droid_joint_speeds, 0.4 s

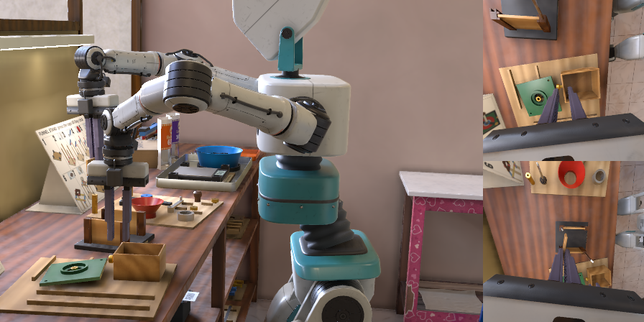R joints 107 7 -99 52 -69 96 -24, 558 -54 224, -6 2 -100, -93 36 6, 4. L joints 114 38 -123 104 -75 69 -36, 456 196 100, 0 0 -100, -100 5 0, 23. Torso joints 321. Base. Camera 180 1709 573, 0 -98 -19, -100 -1 3

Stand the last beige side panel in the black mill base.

[-0.16, 0.10, -0.18, 0.35, -0.15, -0.38, -0.06, 1.00, 0.00, 0.00, 0.00, 0.00, 0.00, 0.00, 0.00, 0.82, 0.002, 0.000, 0.000, 0.000]
